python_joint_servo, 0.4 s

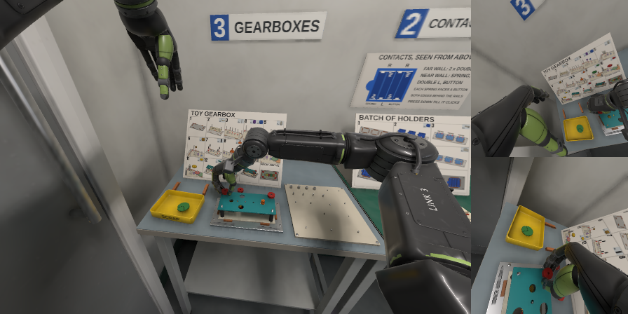R joints 110 54 -106 104 89 -53 21, 522 -197 59, -2 -2 -100, 86 52 -3, 17, tips 14 31 124, 24 62 124, 6 63 124, -10 41 58, -21 41 52. L joints 132 -10 -82 32 96 -92 27, 523 -82 390, -1 0 -100, -94 34 1, 96, tips 15 12 123, 21 -106 124, 4 -106 125, -13 -107 121, -28 -104 102. Torso joints 258. Base. Camera 104 -41 445, 79 -37 -50, -42 -91 0
right.servo_j([1.911, 0.936, -1.857, 1.811, 1.546, -0.932, 0.374])
right.gripper.move(0.017)
right.move_thumb(0.014, 0.031, 0.124)
right.move_index(0.024, 0.062, 0.124)
right.move_middle(0.006, 0.063, 0.124)
right.move_ring(-0.010, 0.041, 0.058)
right.move_little(-0.021, 0.041, 0.052)
left.servo_j([2.300, -0.168, -1.424, 0.552, 1.680, -1.600, 0.466])
left.gripper.move(0.096)
left.move_thumb(0.015, 0.012, 0.123)
left.move_index(0.021, -0.106, 0.124)
left.move_middle(0.004, -0.106, 0.125)
left.move_ring(-0.013, -0.107, 0.121)
left.move_little(-0.028, -0.104, 0.102)
torso.move(0.258)
base.move(0.000, 0.000, 0.000)

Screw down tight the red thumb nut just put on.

right.servo_j([2.006, 0.779, -1.971, 1.918, 1.190, -1.251, 1.395])
right.gripper.move(0.002)
right.move_thumb(0.017, 0.047, 0.119)
right.move_index(0.022, 0.056, 0.122)
right.move_middle(0.005, 0.055, 0.121)
right.move_ring(-0.010, 0.042, 0.057)
left.servo_j([2.299, -0.168, -1.424, 0.554, 1.680, -1.599, 0.467])
left.move_ring(-0.013, -0.106, 0.121)
left.move_little(-0.028, -0.103, 0.103)
base.move(0.000, 0.000, -0.001)
